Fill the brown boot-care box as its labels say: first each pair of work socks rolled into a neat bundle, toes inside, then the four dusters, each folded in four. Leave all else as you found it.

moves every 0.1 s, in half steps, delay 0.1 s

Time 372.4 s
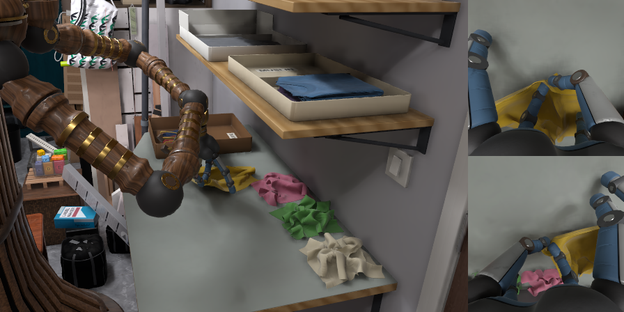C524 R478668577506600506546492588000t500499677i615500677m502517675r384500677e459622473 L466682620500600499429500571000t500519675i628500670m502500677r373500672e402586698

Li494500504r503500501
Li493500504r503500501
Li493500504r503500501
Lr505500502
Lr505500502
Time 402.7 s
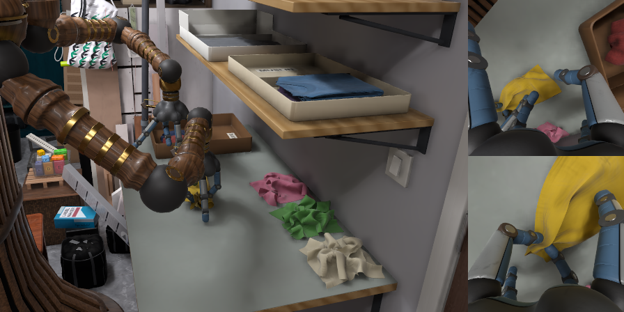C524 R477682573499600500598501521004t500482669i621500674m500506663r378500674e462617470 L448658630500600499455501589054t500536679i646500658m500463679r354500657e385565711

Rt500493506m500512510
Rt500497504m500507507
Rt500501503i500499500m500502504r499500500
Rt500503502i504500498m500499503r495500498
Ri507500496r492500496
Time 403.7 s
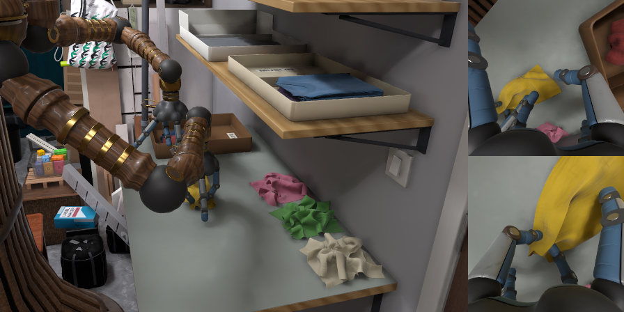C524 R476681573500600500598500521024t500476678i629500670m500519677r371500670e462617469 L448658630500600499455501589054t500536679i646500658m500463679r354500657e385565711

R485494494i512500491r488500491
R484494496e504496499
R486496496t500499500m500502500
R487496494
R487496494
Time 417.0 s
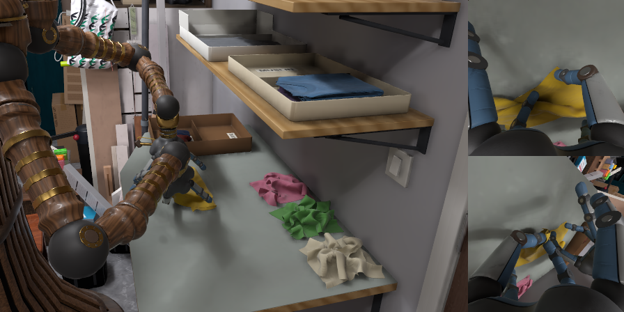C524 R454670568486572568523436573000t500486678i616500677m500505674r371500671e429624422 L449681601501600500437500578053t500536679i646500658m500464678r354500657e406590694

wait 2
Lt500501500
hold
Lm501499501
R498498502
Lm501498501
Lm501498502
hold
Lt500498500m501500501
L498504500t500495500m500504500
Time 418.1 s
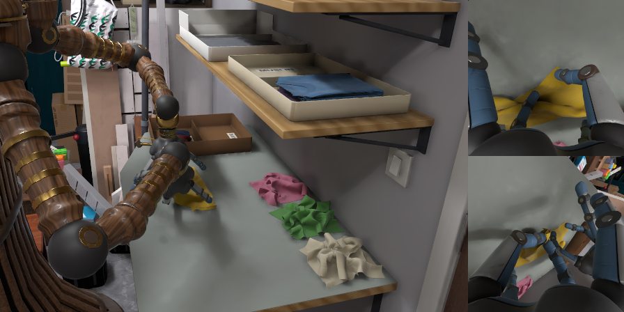C524 R454670568486572568523436573000t500486678i616500677m500505674r371500671e429624422 L449681601501600500437501578053t500537679i646500658m500465679r354500657e406590694

L500504498
L501504496t500495500m500504500
L501504496t500495500m500504500
Lm500504500
L500504498t500495500
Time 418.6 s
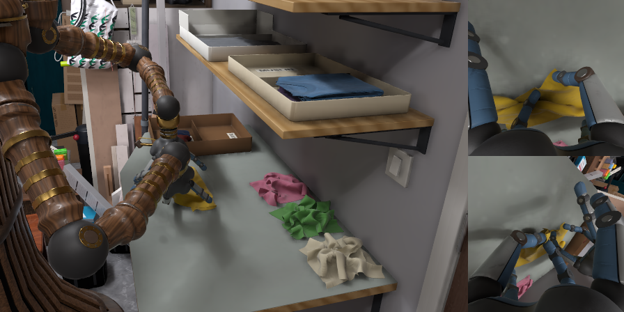C524 R454670568486572568523436573000t500486678i616500677m500505674r371500671e429624422 L449681600501600500437501578042t500530679i646500658m500469678r354500657e407590694

L501504496t500495500m500504501
L501504496
L501504496t500495500m500503501
L500504498t500495500m501504500
L500504498m501504500
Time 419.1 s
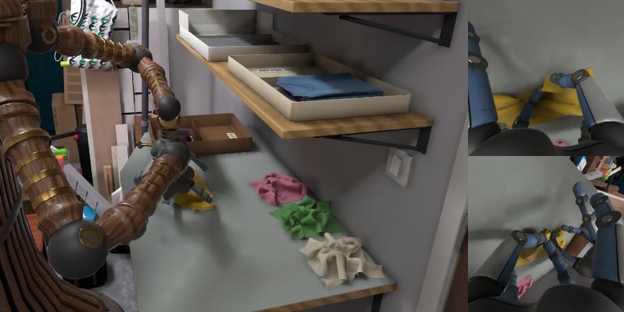C524 R454670568486572568523436573000t500486678i616500677m500505674r371500671e429624422 L450681599501600500437501578030t500524679i646500658m499474678r354500657e408591693

L501504496t500495500m500504500
L501504496t500495500
L500504498m500504501
L500504498t500495500
L500504498t500496500m500504501
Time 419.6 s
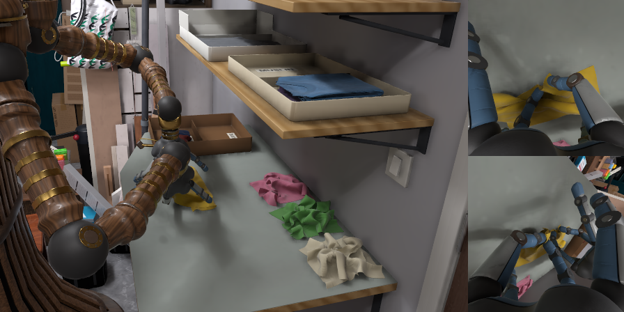C524 R454670568486572568523436573000t500486678i616500677m500505674r371500671e429624422 L451681598501600500437501578018t500517679i646500658m500479678r354500657e409591692

L500504498t500495500m500504500
L500504498t500495500m500501500
Lt500495500m500498500
Lt500495500
Lt500495500
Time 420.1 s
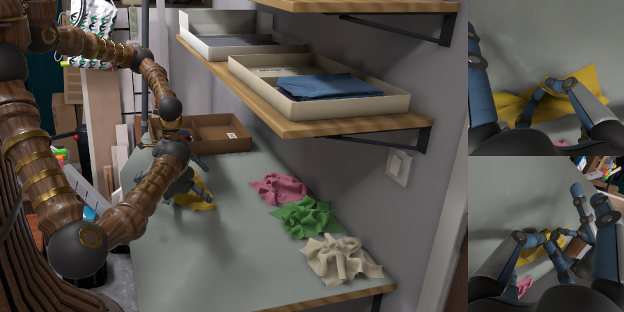C524 R454670568486572568523436573000t500486678i616500677m500505674r371500671e429624422 L452681598501600500437500578007t500509679i646500658m500482678r354500657e410591691

Lt500495500
Lt500495501
Lt500491494i498500501m500513493r502500502
Lt500481486i495500504m500529483r504500504
Lt500474478i491500507m500539472r507500506
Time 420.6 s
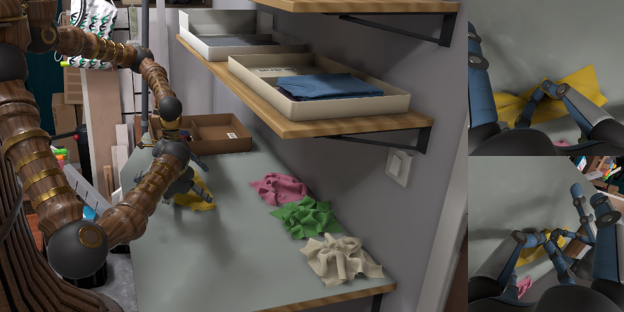C524 R454670568486572568523436573000t500486678i616500677m500505674r371500671e429624422 L451682598500600500437500578000t500502678i644500660m500483677r355500658e410591691

Li492500506r508500506
Lt500474480i494500504r508500506
R500498500 L498500500i498500502r508500506
R508494503494496501500 L499490504496500497500r508500505
R517490509490492500500 L499480510493502495500i502500499r508500505e479486521
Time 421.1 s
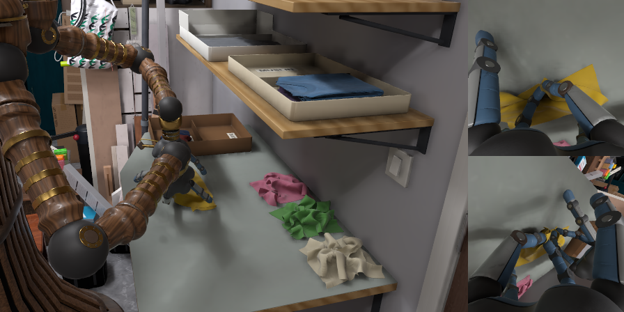C524 R454670568485572567523436574000t500486678i616500677m500505674r371500671e429624422 L451682598501600500437501578000t500503678i628500672m500485676r366500667e410591691

R521490511488490500500 L500474514491502493500m500535474r508500505
R522488513488488500500 L502474514491502493500r508500505
R522486513488488498500 L502474514491502493500r509500505
R522486513488490498500 L504474515491500493500r509500504
R522486513491494493500 L504472515491500491500r507500503
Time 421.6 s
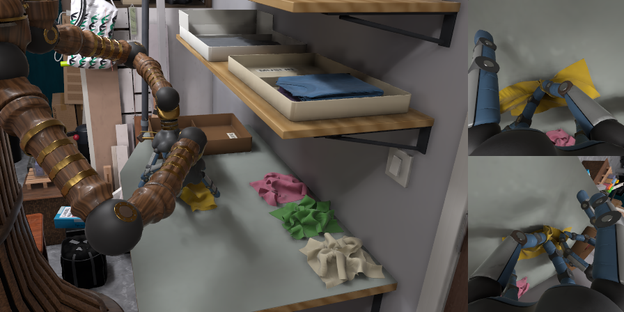C524 R461667571479580557514445582000t500486678i616500677m500505674r371500671e444617430 L453675601507599491439511578000t500503678i628500672m500485676r379500674e402588698

R524486516494496487500 L506474517493502491500
R524484518494496485500 L509474518496502489500i501500499
R523484520496496485500 L511472518496502487500
R525484520496496483500 L515472520494502487500r501500501
R525484520496496483500e532470527 L517474523494502487500
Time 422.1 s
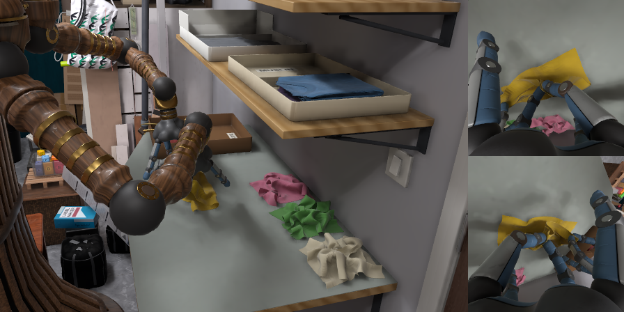C524 R468664576486585551504449586000t500486678i616500677m500505674r371500671e454610438 L456667606517597485442522578000t500503677i626500673m500485676r384500676e392585704

R527484522494494483500e534470529 L519476523494502487500
R529484521495494481500e530476529 L521476521496502485500
R530486519497496479500e523480524 L523476520498500484500
R530486517499496478500e518482517 L523476520503500482500
R528484516502496476500 L524476516505500482500
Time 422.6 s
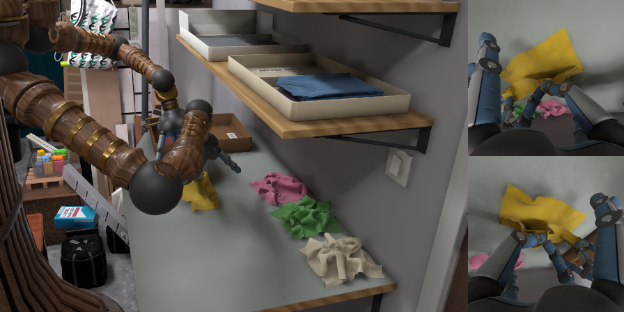C524 R477660582499588547491453588000t500486678i616500677m500505674r371500671e462603445 L463661613530594482447532578000t500502677i624500674m500485676r384500677e382583709

R528486516502496476500 L524478516505500482500
R528488516500496476500 L526482516505500482500
R526490516500496476500 L526486514507500483500
R526494514501498480500 L526490514506500485500e498502500
R525496512501498482500 L524494514504498486500e498504498
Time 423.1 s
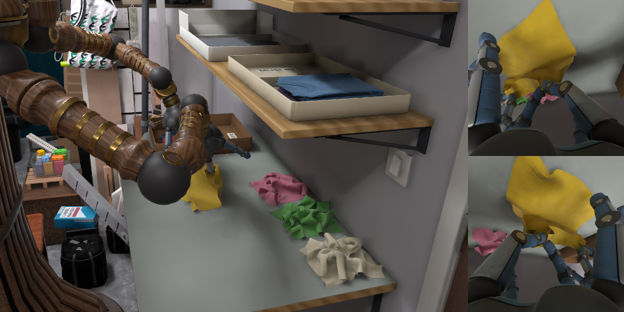C524 R486657587517587547477457587000t500486678i616500677m500505674r371500671e466599449 L471656617545588486453536580000t500502677i624500674m500485676r384500677e378582710

R525498512502498484500 L525496512504498486500
R525500512502500488500 L523498510506498489500
R523500510501502490500 L523500510505498491500
R521500509502500488500 L523500510505498493500
R521500509502500488500 L521498509505498493500
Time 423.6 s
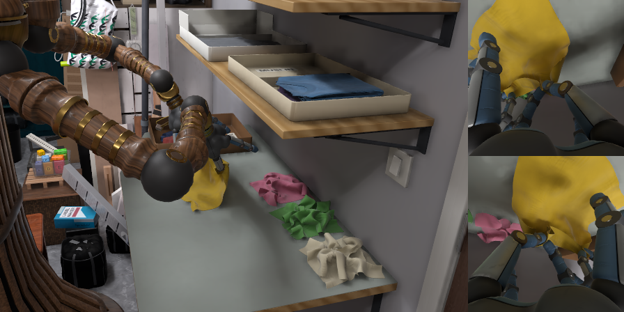C524 R494657590527584548471459587000t500486678i616500677m500505674r371500671e467600452 L479655621554584491455538581000t500502677i624500674m500485676r384500677e378584710

R519500509501500490500 L519498509503498492500
R512500504 L512498504503500494500
R502500500
R498498498 L498498498
hold
hold
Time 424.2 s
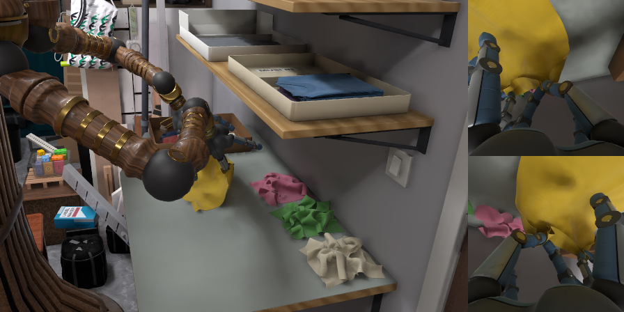C524 R498657592531582548469461586000t500486678i616500677m500505674r371500671e467600454 L482655623557582493456537582000t500502677i624500674m500485676r384500677e378586709

hold
hold
R499498496 L499498496
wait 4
R489498494499498504500e506488501 L487498494497500504500
R479498491497498508500 L475498490497500508500
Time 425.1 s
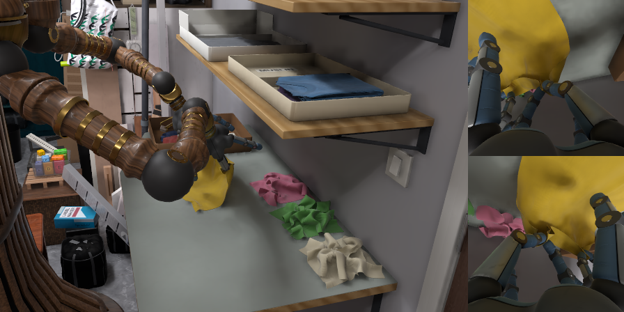C524 R498657592531582548469461586000t500486678i616500677m500505674r371500671e467600454 L482655623557582493456537582000t500502677i624500674m500485676r384500677e378586709

R475498488495498509500 L471498492497500510500
R475498488494496511500 L471500490497500510500
R475500488494496511500 L472500488496500512500
R475500488494496511500 L472500488494500511500e506482503
R474502486494496513500 L470500487494502513500e504484503
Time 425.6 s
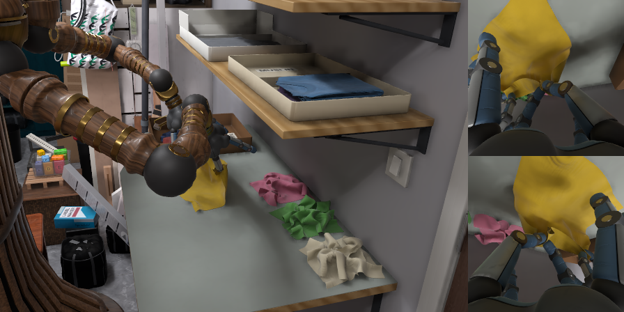C524 R491657589522586545470462587000t500486678i616500677m500505674r371500671e469597453 L475656621550586490453536580000t500502677i624500674m500485676r384500677e378584710

R472504486492496513500 L468502487496502516500e506488503
R474510484492496513500 L468510485494502515500e508492499
R474516484492496513500 L470516483494500515500
R474520482490496513500 L470520483494500515500
R474520484490496515500 L470524483496502516500
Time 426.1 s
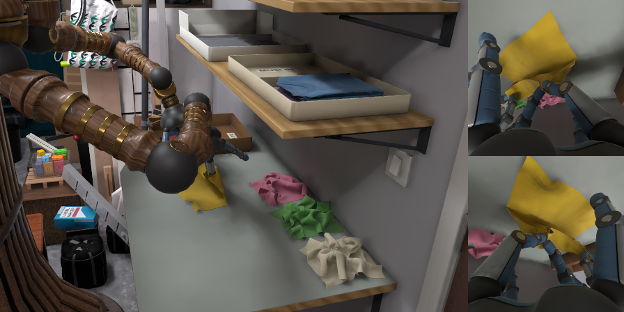C524 R484660586510591540471464589000t500486678i616500677m500505674r371500671e469595453 L466658617537591485449534579000t500502677i624500674m500485676r384500677e378581711

R474520484490496513500 L470526485496502516500
R476520484490498513500 L472524486496502516500
R478520487490498511500 L472524486496502516500
R478522487492498511500 L476524486496502514500
R479522489492498511500 L479524489498502514500
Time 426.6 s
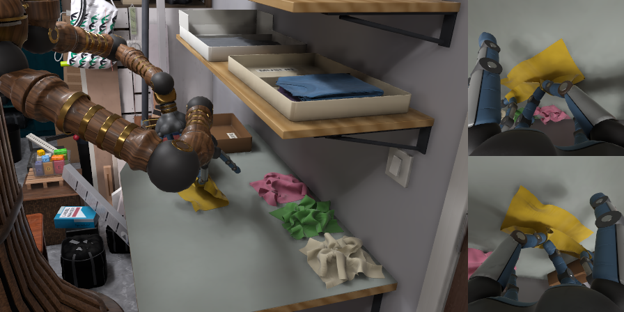C524 R477666581498595531473469591000t500486678i616500677m500505674r371500671e470595455 L458666613523595480445530578000t500502677i624500674m500485676r384500677e380583710

R483520489493498509500e504498513 L479522489498502512500
R485520490493498507500 L483522491499500510500
R487520492493500503500 L485524494499500508500
R487520492495500503500 L487524492501502506500
R489518492 L489520492501502504500
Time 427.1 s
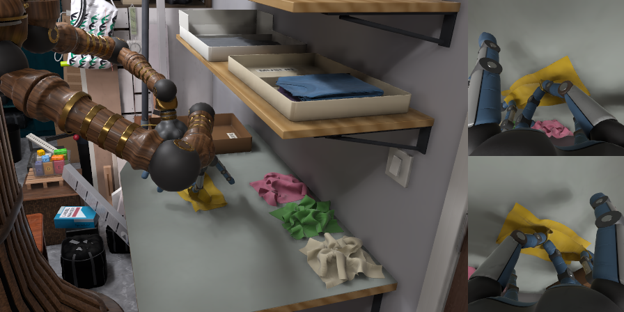C524 R472673579490596525474474593000t500486678i616500677m500505674r371500671e470596458 L453673611513597478443526578000t500502677i624500674m500485676r384500677e382586708

R495512495498500502500 L493512495
hold
hold
hold
hold
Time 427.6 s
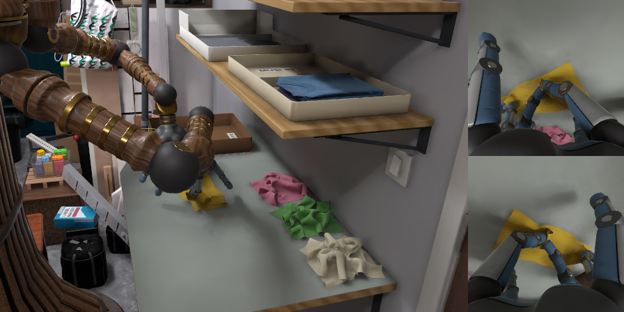C524 R471676578489597523474475593000t500486678i616500677m500505674r371500671e470598458 L451676610511597478443524579000t500502677i624500674m500485676r384500677e382588707

R499498496t500526481m500470475 L498498500t500475481i506500496
R499498494t500515488i508500496m500483486r496500497 L498498502t500488489m500523484r492500496
R501498492t500494497i517500491m500510499r493500494 L495498503t500513499i512500492m500499497r481500489
Rt500480500i528500482m500530504r486500489 L495498503t500532503i519500486m500481502r477500486
R501498494t500476502m500534506r486500488 L495500503t500530502m501475504r480500487
R501498492i513500490 L495500503t500524502i510500492r486500490
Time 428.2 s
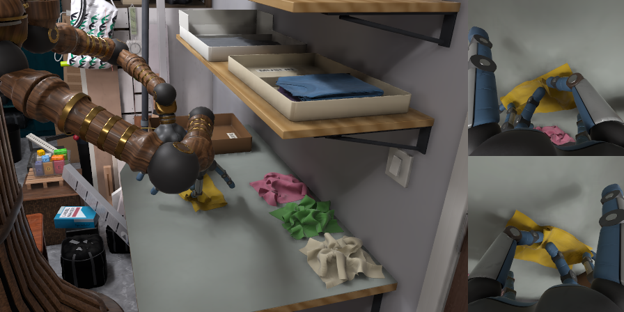C524 R471675577489597523474475593024t500475677i637500666m500519675r362500664e470598457 L451676611511597478443524579024t500522678i637500665m500478675r366500667e381587708

R501500492t500493501i506500495m500512502 L495498503t500509500i505500496m500490502r491500493
R499500492m500503501 Lt500503500i504500496
R499498494 L496498501
R501498494 L495498503i504500497
R503494490498500498500m500499500 L495494507502500502500i505500496
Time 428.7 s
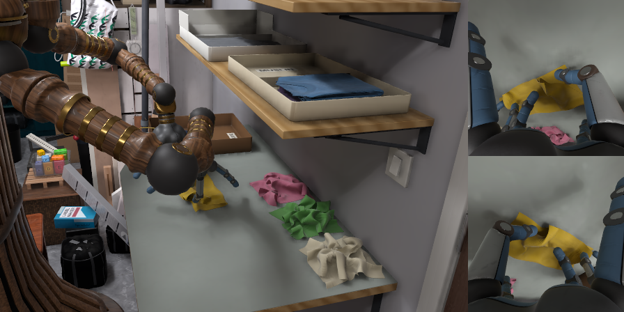C524 R472675576489597523474475593055t500463679i645500658m500538679r355500657e469598456 L450676612511597478443524579055t500537679i642500661m500463679r355500658e380587708

R504492486 L493490509504500503500i504500496
R502490484496500497500 L490490511504500503500i501500499
R503488482494500497500 L490488511504500503500
R507480481494502497500 L492480511506502503500i503500497e514472504
R509472479495504495500 L494472511510504503500i503500497
